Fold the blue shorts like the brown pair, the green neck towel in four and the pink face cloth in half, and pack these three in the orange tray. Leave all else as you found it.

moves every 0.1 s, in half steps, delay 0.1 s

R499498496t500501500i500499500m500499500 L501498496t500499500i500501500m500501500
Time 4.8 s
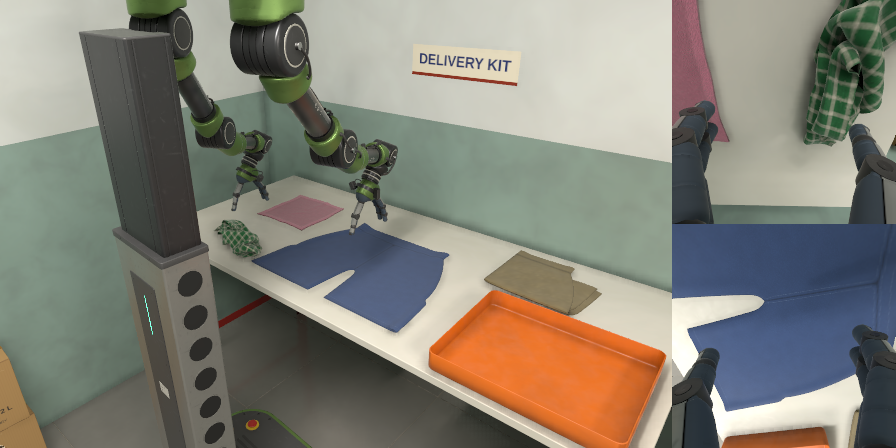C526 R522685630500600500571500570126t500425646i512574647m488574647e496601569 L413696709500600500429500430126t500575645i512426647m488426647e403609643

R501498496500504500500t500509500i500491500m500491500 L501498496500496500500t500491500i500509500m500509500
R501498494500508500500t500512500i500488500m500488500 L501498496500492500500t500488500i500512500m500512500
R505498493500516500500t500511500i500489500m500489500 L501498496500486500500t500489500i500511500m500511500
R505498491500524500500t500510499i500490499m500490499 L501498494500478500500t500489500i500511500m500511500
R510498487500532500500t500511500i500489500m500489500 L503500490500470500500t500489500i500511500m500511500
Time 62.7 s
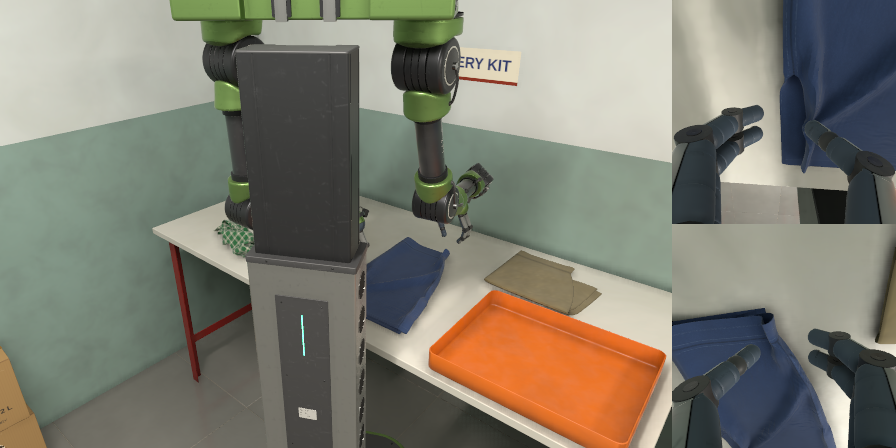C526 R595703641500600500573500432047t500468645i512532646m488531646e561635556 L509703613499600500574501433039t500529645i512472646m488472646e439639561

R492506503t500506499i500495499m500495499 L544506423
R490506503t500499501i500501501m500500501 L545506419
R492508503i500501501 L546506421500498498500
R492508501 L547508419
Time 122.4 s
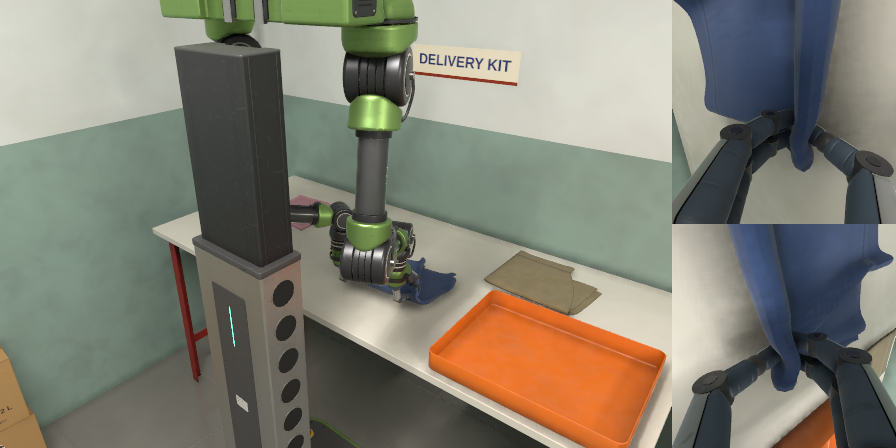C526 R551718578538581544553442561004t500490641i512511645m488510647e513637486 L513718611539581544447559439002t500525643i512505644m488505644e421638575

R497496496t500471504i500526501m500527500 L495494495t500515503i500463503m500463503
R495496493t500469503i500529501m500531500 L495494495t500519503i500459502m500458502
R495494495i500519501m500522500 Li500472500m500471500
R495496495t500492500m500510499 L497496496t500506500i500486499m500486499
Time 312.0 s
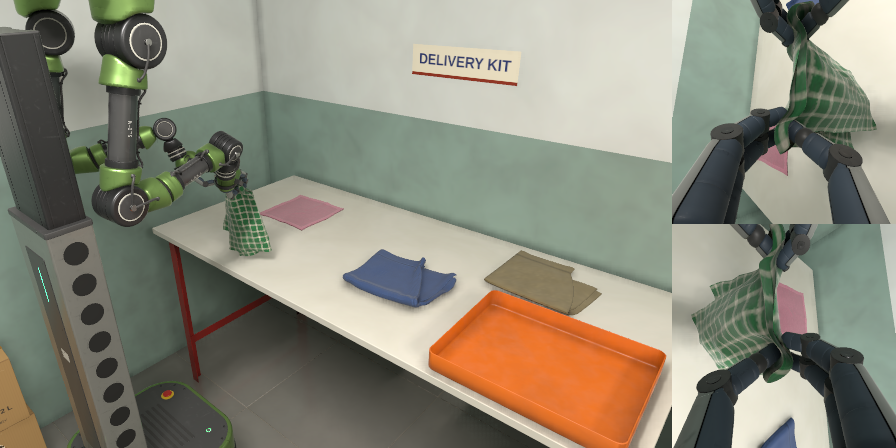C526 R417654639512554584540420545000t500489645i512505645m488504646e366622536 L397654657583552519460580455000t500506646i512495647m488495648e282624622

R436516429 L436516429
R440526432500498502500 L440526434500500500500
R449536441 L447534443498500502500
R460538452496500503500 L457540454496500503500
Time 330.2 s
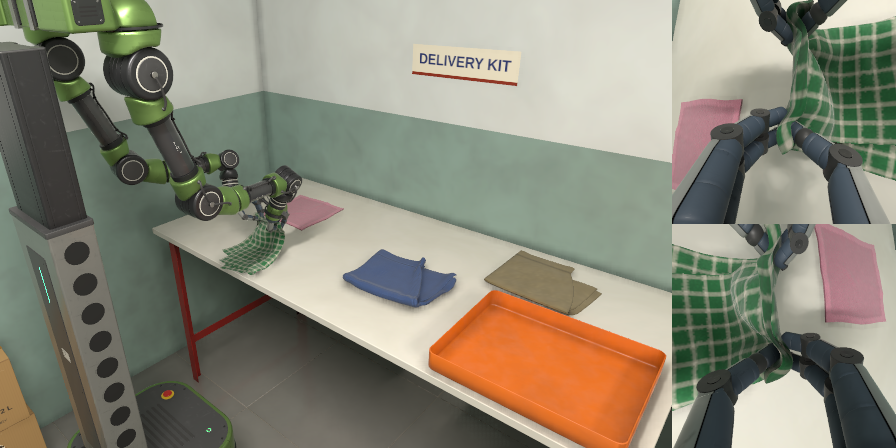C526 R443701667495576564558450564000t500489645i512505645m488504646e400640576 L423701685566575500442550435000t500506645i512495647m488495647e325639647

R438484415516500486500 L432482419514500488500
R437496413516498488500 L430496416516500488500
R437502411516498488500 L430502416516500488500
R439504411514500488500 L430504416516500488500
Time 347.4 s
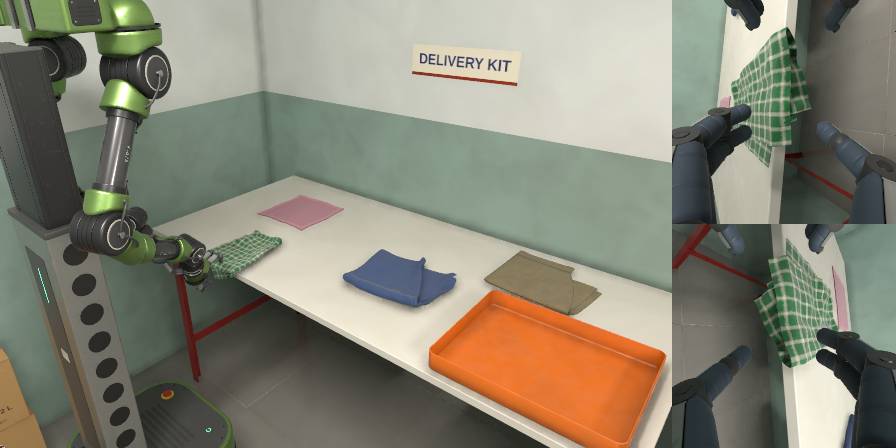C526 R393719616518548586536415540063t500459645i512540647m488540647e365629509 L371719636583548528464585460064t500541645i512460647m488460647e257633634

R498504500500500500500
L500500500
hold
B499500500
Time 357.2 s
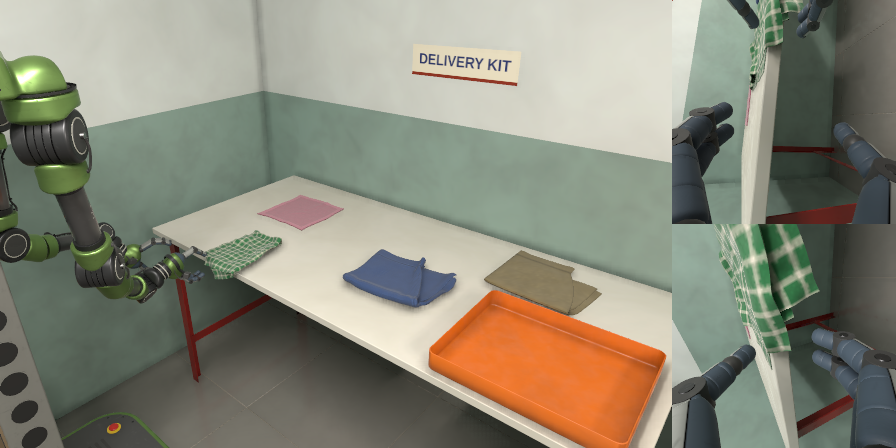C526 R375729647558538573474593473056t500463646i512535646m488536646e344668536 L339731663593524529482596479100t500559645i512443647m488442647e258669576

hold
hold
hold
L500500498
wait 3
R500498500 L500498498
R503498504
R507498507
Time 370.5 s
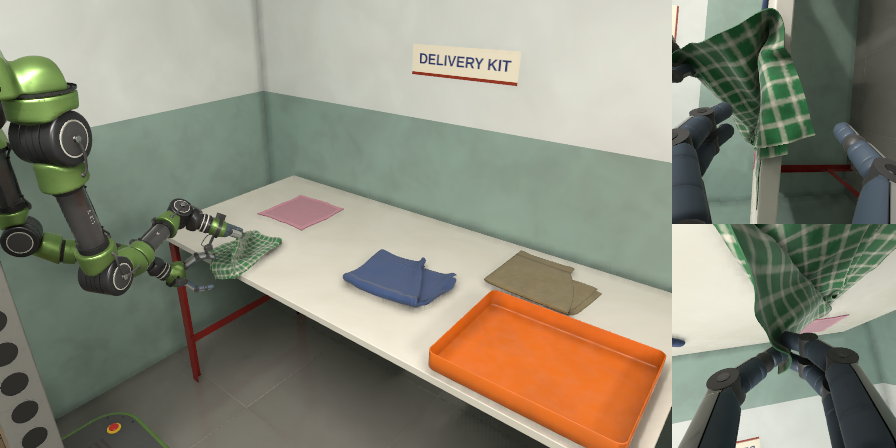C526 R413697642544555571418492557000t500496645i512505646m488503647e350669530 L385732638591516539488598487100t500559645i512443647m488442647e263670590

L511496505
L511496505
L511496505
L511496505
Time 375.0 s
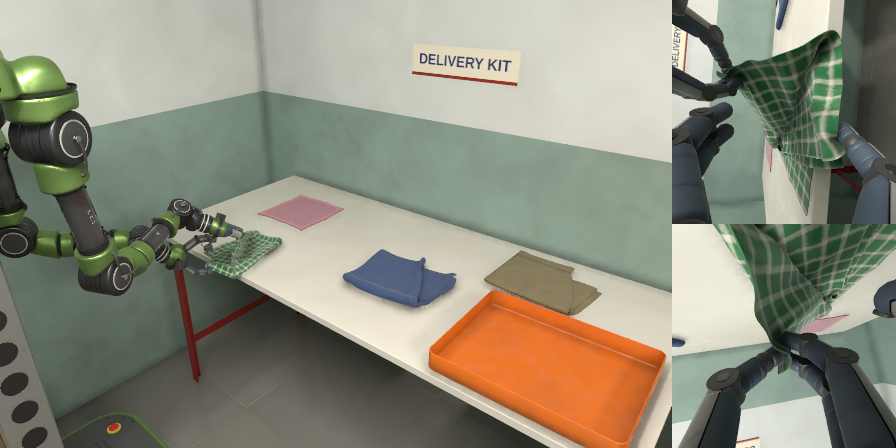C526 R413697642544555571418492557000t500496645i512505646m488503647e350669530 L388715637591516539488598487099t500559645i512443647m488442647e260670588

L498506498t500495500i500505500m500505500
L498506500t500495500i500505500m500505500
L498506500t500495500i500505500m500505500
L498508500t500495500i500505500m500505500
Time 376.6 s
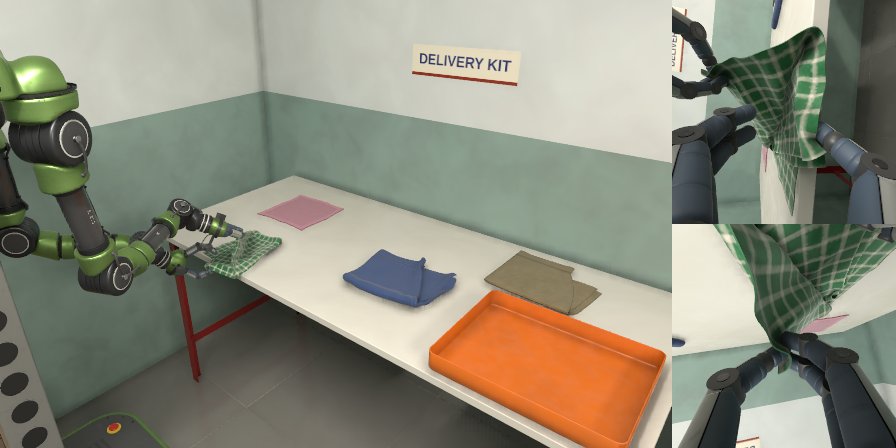C526 R413697642544555571418492557000t500496645i512505646m488503647e350669530 L388720637591516539488598487052t500535645i512466647m488466647e261670589

L498508498t500495500i500505500m500505500
L498508498t500495500i500505500m500505500
L498506498t500495500i500505500m500505500
L498506498t500495500i500505500m500505500
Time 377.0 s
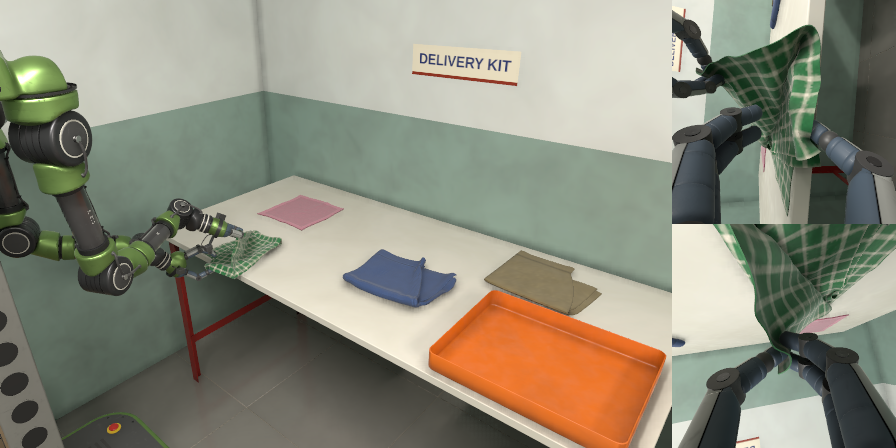C526 R413697642544555571418492557000t500496645i512505646m488503647e350669530 L387722637591516539488598487041t500529646i512471647m488471647e261670589

L498506498t500495500i500505500m500505500
L498506498t500495500i500505500m500505500
L498508498t500495500i500505500m500505500
L498508498t500495500i500505500m500505500
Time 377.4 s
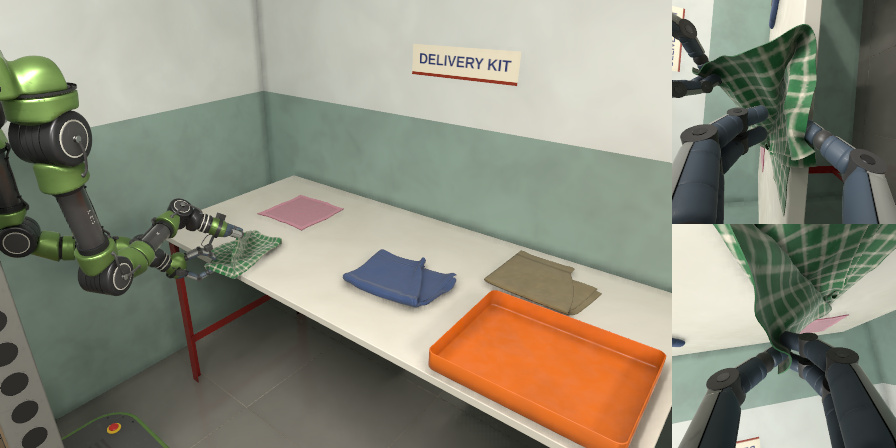C526 R413697642544555571418492557000t500496645i512505646m488503647e350669530 L387723636591516539488598487029t500523645i512477647m488477647e262670589

L498508498t500495500i500505500m500505500
L498506500t500495500i500505500m500505500
L498506500t500495500i500505500m500505500
L498506500t500495500i500505500m500505500
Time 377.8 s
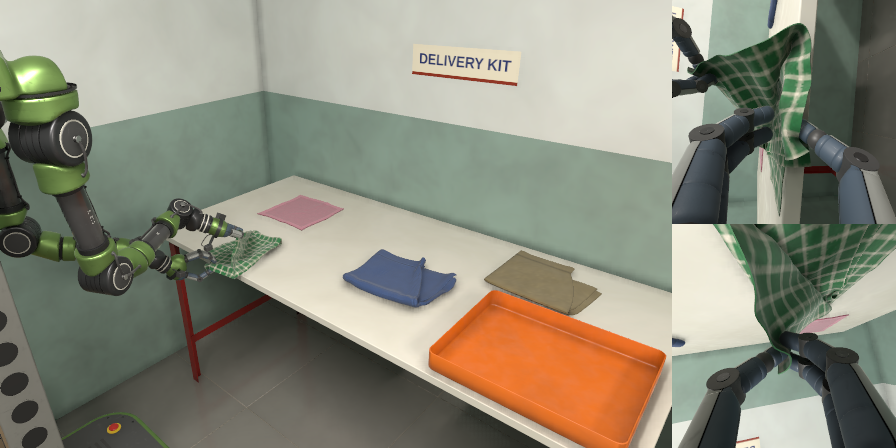C526 R413697642544555571418492557000t500496645i512505646m488503647e350669530 L387724636591516539488598487018t500517646i512483647m488483647e262670589

L498508498t500495500i500505500m500505500
L498508498t500495500i500505500m500505500
L498508498t500495500i500505500m500505500
L498506498t500495500i500505500m500505500
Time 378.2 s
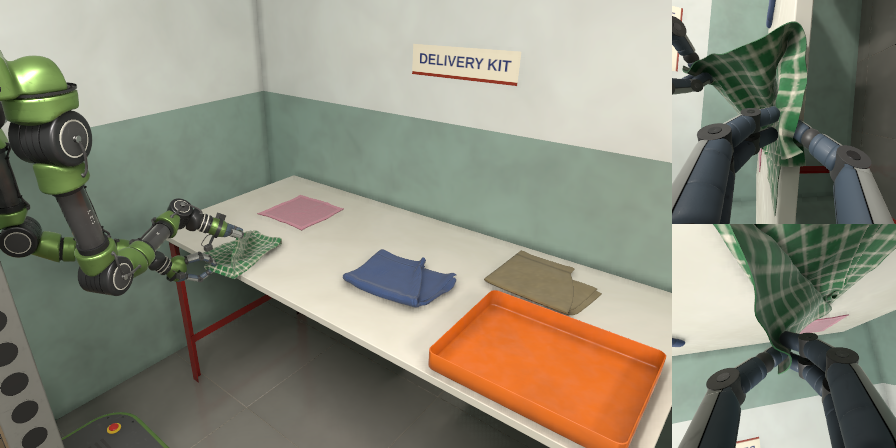C526 R413697642544555571418492557000t500496645i512505646m488503647e350669530 L387726636591516539488598487006t500511646i512488647m488488647e262670589

Lt500495500i500505500m500505500
Lt500495500i500505500m500505500
Lt500495500i500506500m500506500
Lt500494500i500506500m500506500
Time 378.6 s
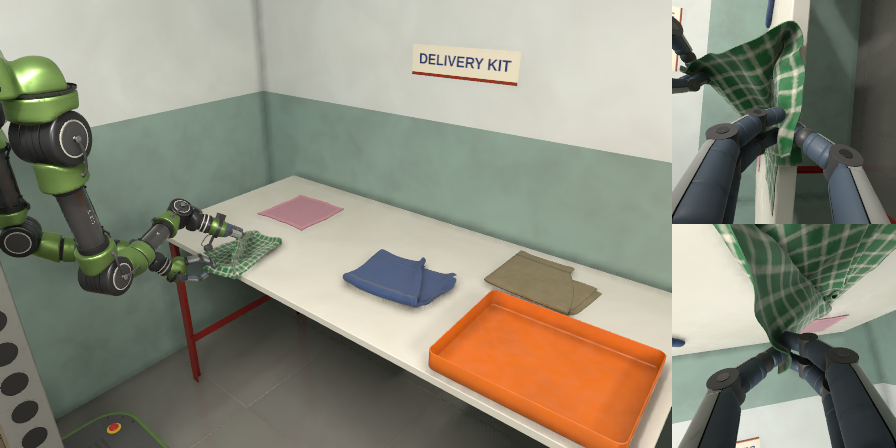C526 R413697642544555571418492557000t500496645i512505646m488503647e350669530 L387727636591516539488598487000t500507646i512493647m488493647e262670589

Lt500496499i500505499m500504499
Lt500487493i500511495m500511495
Lt500476486i500520490m500519490
Lt500470480i500525486m500525486
Lt500472482m500524487
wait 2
R501498496501504504500 L499494504498502500500
R505496495505506507500 L499490510
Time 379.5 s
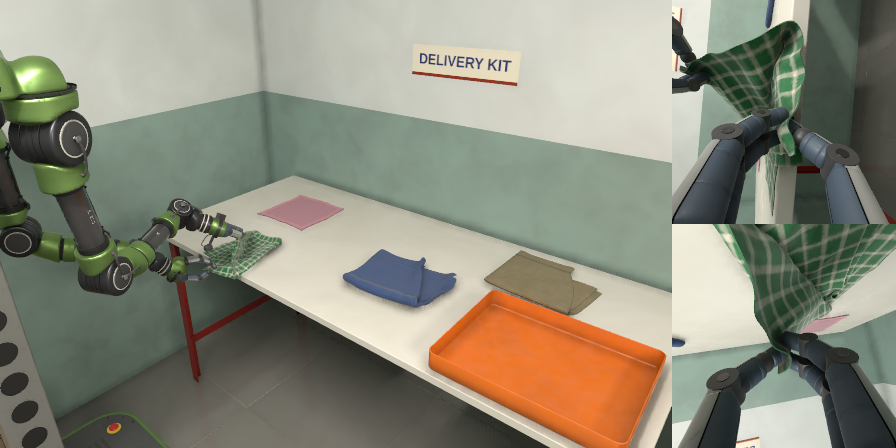C526 R413697642544555571418492557000t500496645i512505646m488503647e350669530 L387727636591516539488598487000t500504645i512496647m488496647e262670589

R511494493509512511500 L498482518498502502500
R515492492512514516500 L497476524496502501500
R519488490516518520500 L496468532496502503500
R522486489517522522500 L495464538494502503500
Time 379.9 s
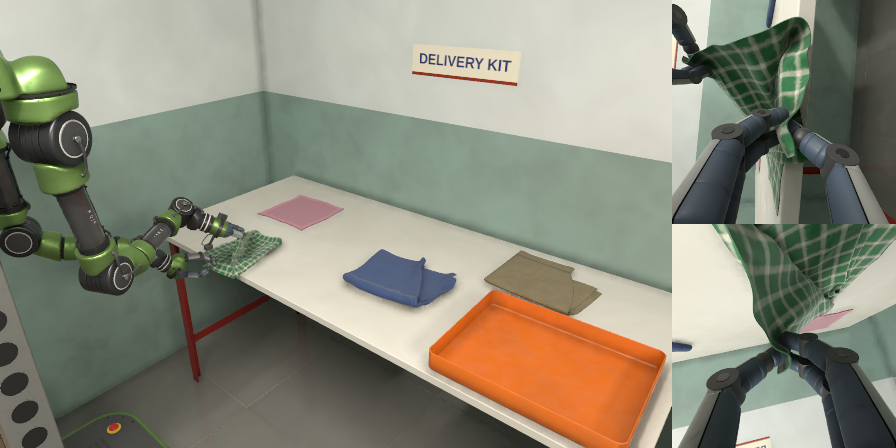C526 R415697641545555570422485561000t500496645i512505646m488503647e350669530 L387724639591517538487598486000t500504645i512496647m488496647e263670589

R524482487519524525500 L495458540495502505500
R524480487519526527500 L497454542493502505500
R524478489521526527500 L497452542493502505500
R524478489521526527500 L499450542494502503500
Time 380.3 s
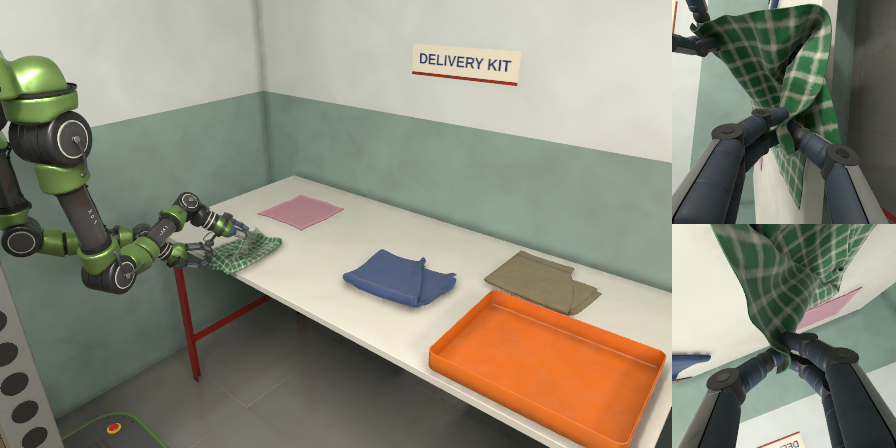C526 R419694639546554570434468568000t500496645i512504646m488503647e352668532 L386718645591521536484597482000t500504645i512496647m488496647e263670589

R523476491521524527500 L499450542496502503500
R523476491519524527500 L497448542496502503500
R523474491519524527500 L497446542493502505500
R523472493519524525500 L499444542493504505500
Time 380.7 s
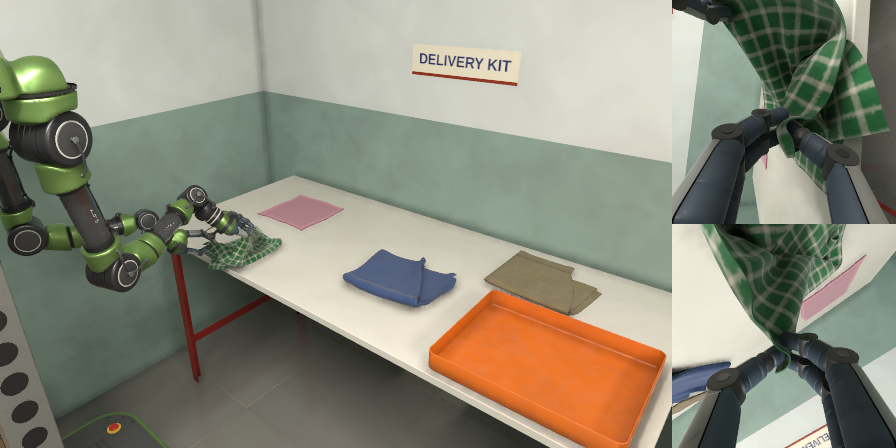C526 R423691638548553570451450572000t500496645i512504646m488503647e354668534 L386710653591525534482596479000t500504645i512496647m488496647e266670591

R525470493523524525500 L500442544
R527470495523524523500 L502440549496504503500
R529468496525524523500 L502436551496504501500
R529464498525522521500 L501436553496504501500
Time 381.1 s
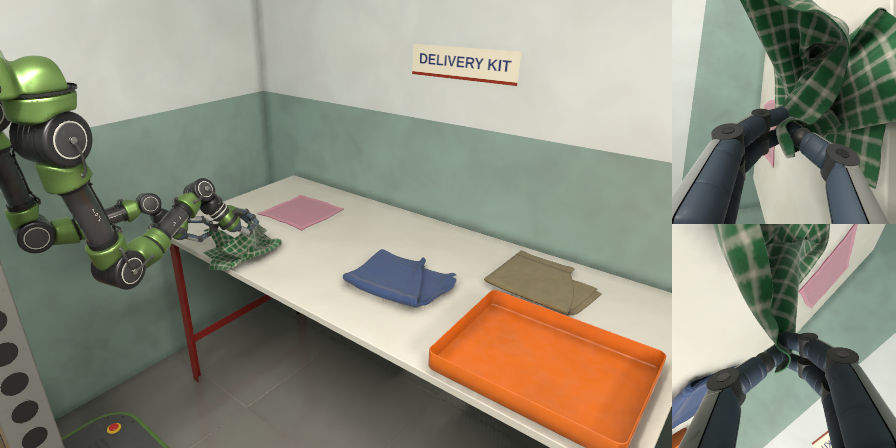C526 R427686637550552569470436570000t500496645i512504646m488503647e356667536 L386701660591528531479595476000t500503645i512496647m488496647e270670595

R527464497524520519500 L501436553496504501500
R527462497524520519500 L503434553496502501500
R527462497522520519500 L504434551496502501500
R526458499524520519500 L504434549496502501500
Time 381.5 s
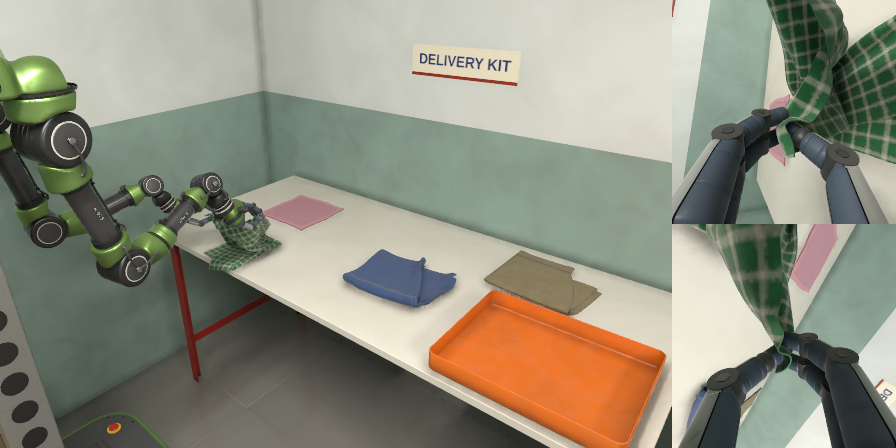C526 R432680637553548570487423563000t500496645i512504646m488503647e359666538 L386690670591530528477594474000t500503645i512496647m488496647e276668601

R524458499524520519500 L504432547496504501500
R522456499524520519500 L502428547496504501500
R522452499524520519500 L503426543496504501500
R520450499523520521500 L501424538496504501500
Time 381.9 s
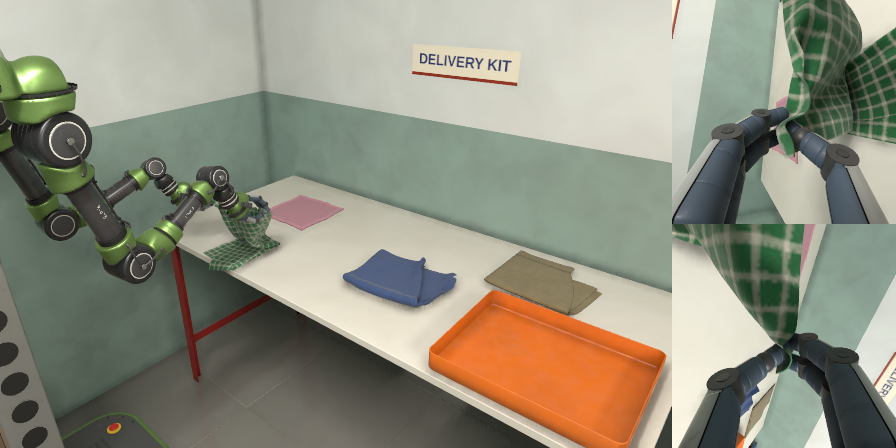C526 R437673637556545570503415552000t500496645i512505646m488503647e362665540 L387679678591531526476593472000t500503645i512496647m488496647e282666608

R516446500523520521500 L502424531496504503500
R512444500526520519500 L501420524
R506440499527518513500 L500420514500504498500
R501436494526514505500 L497418506507502493500
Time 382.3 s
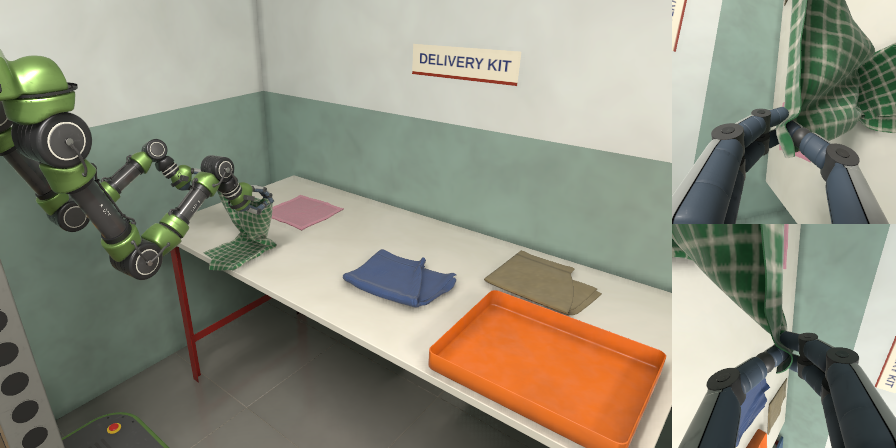C526 R440665637559542569519410539000t500496645i512505646m488503647e365664543 L388666684591534523474592470000t500503645i512496647m488496647e288663616

R495432489523508497500 L492420497512502487500
R488428486522504489500 L487420488516500484500
R484426482520500484500 L482422484518500482500
R480426479520500482500 L478426481520500482500
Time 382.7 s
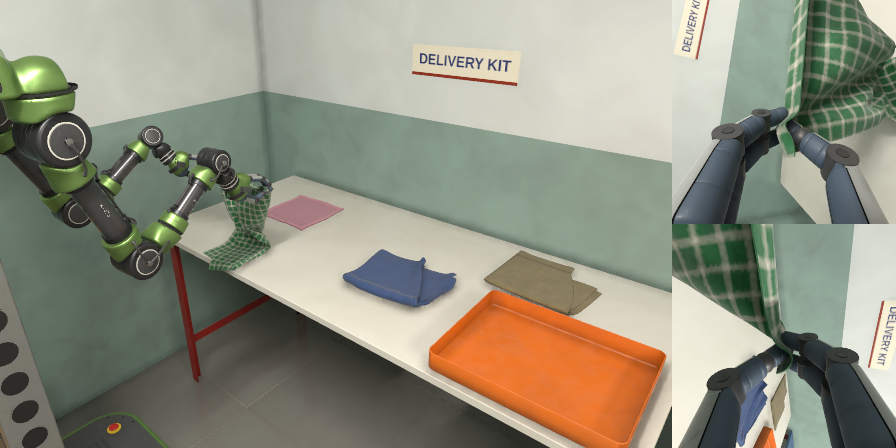C526 R440653636563533571522406524000t500496645i512505646m488503647e365664542 L387653684593527523478595475000t500503645i512496647m488496647e289662618

R480430479518500484500 L478434481518500484500
R482440480516500486500 L480444481516500488500
R486454484511500489500 L484456484511500489500
R489466489507500491500 L485468488509500493500
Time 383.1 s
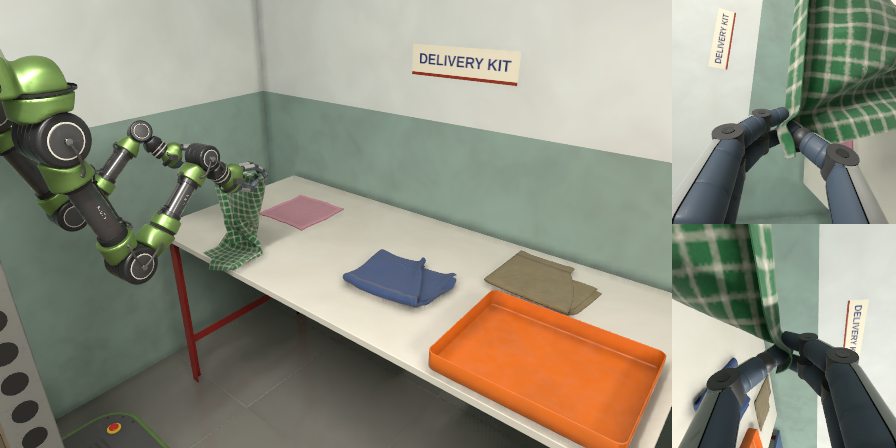C526 R437641633565519573513402514000t500496645i512504646m488502647e363665539 L384641681595516526487598486000t500504645i512496647m488496647e286663616

R493478493505500495500 L491482493505500495500
hold
hold
hold
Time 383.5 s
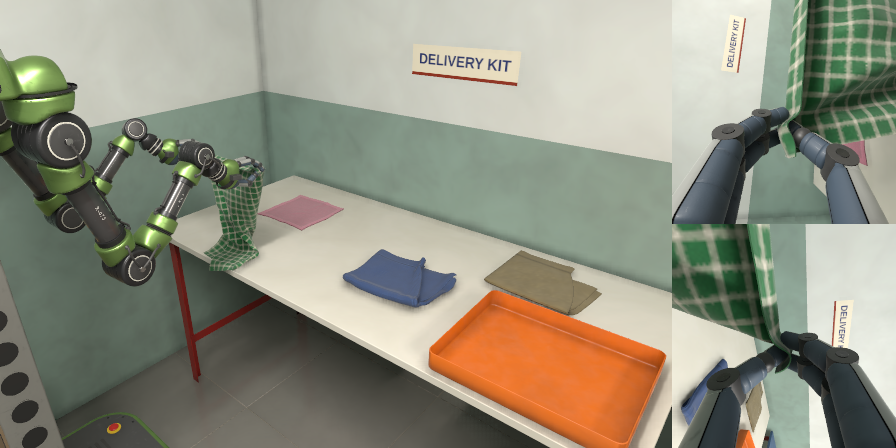C526 R436637632566514574509401511000t500496645i512504646m488502647e362666538 L383637680596512526491599490000t500504645i512496647m488496647e285664615

hold
hold
hold
hold
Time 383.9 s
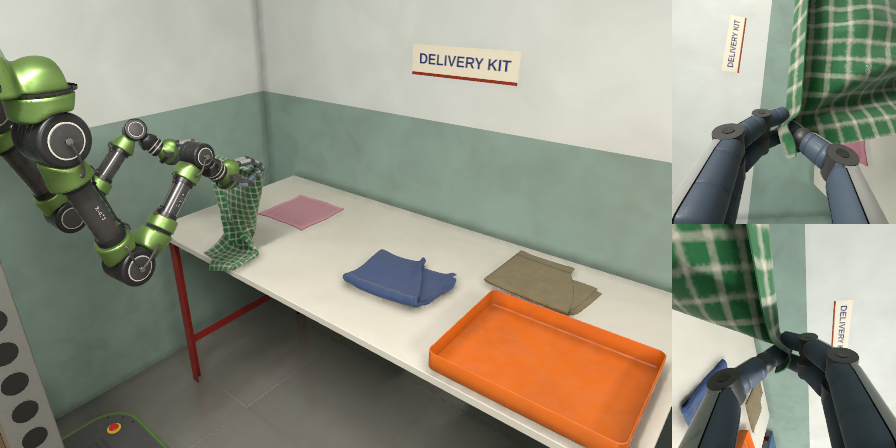C526 R436637632566514574509401510000t500496645i512504646m488502647e362666538 L383637680596512526491599489000t500504645i512496647m488496647e285664614

hold
hold
hold
hold
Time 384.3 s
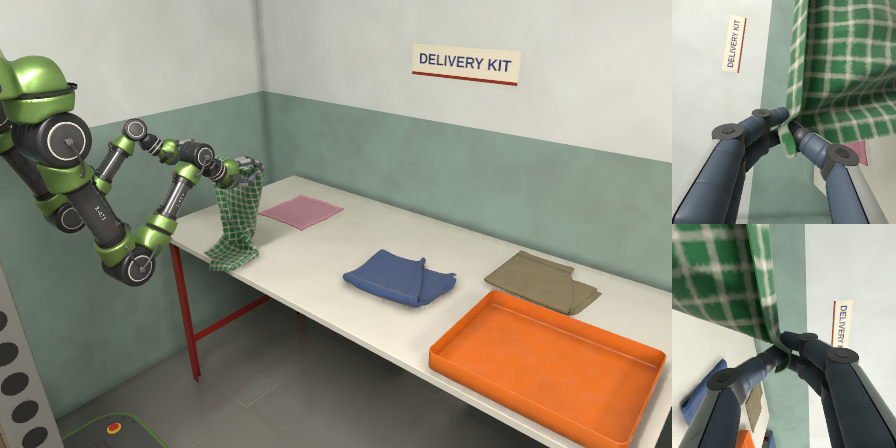C526 R436637632566514574509401510000t500496645i512504646m488502647e362666538 L383637680596512526491599489000t500504645i512496647m488496647e285664614

hold
R498494498e500492500 L496492498e502492502
R498482498e500482500 L496482498e502482502
R498468498e500468500 L498466498e502466502
R499454496e502456502 L498454500e502454502
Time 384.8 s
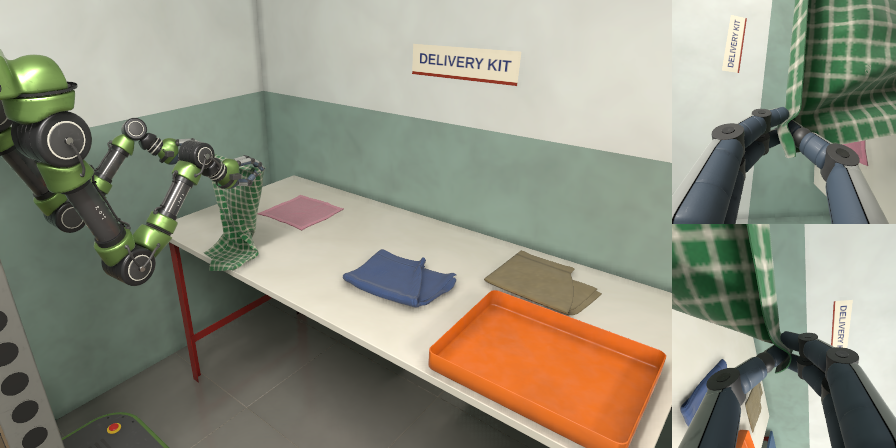C526 R436636632566514574509401510000t500496645i512504646m488502647e362665538 L382636680596512526491599489000t500504645i512496647m488496647e285663614

R499440496e505446507 L498440500e505446507
R500436498e505444509 L498436498e505444507
R500438498e505444507 L498438498e503444504
R500442498e503444504 L498440498e503444504
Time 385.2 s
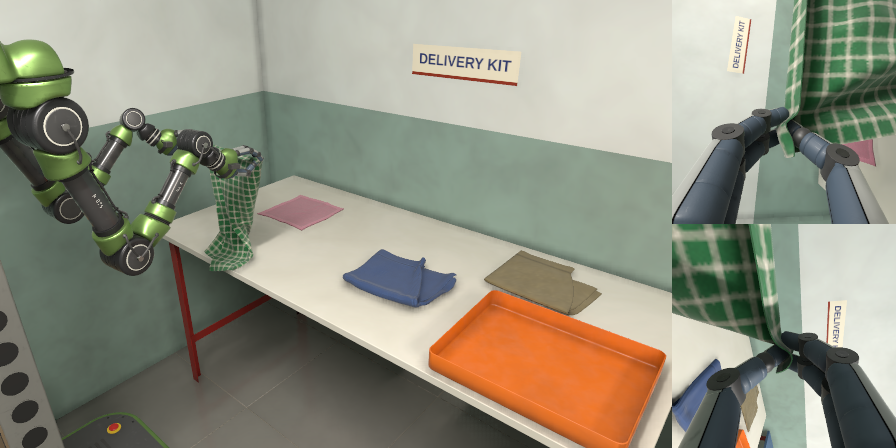C526 R435627632566514574509401510000t500496645i512504646m488502647e362657538 L383627680596512526491599489000t500504645i512496647m488496647e286655615

R498446498e502446502 L496446499e500446502
R498446498e502446502 L496446499e502446502
R498446498e502446502 L496446498e500446502
R498444498e502446502 L498444498e502446502
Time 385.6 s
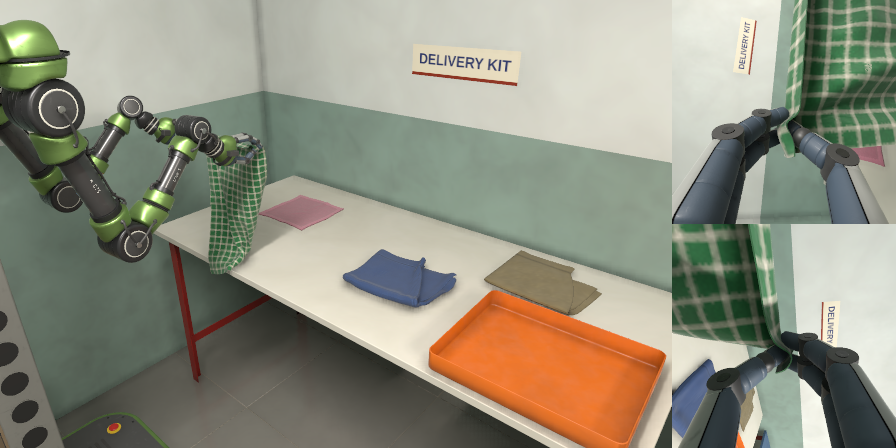C526 R436617632566514574509401510000t500496645i512504646m488502647e362648539 L382617680596512526491599489000t500504645i512496647m488496647e286646615

R500444498e502446502 L498444498e502446502
R500446498e502446502 L498446498e502446502
R500448498e500446500 L498448500e500446502
R499448496e500446500 L498448500e500446500
